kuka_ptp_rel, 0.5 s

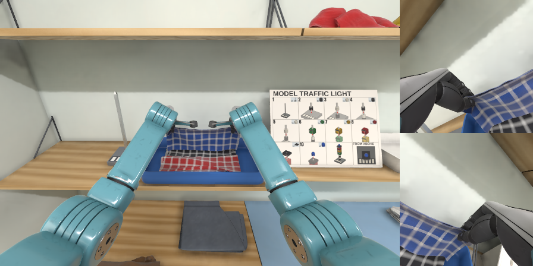R joints 67 -6 -17 56 164 59 -144, 746 -128 1296, 51 -1 -86, 84 -22 50, 0, tips 14 37 126, 19 51 126, 5 51 126. L joints 69 -7 -20 53 164 59 -141, 747 109 1297, 52 1 -86, -84 -21 -51, 0, tips 15 -37 125, 23 -50 126, 4 -48 126. Torso joints 489. Base. Head 0 26. Camera 115 0 1578, 90 0 -43, 0 -100 0

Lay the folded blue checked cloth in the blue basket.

R: PTP_REL {A1 0.95, A2 -0.46, A3 0.44, A4 -3.53, A5 -0.31, A6 -1.62, A7 0.16}
L: PTP_REL {A1 0.96, A2 -0.40, A3 0.02, A4 -3.63, A5 -0.10, A6 -1.70, A7 0.62}
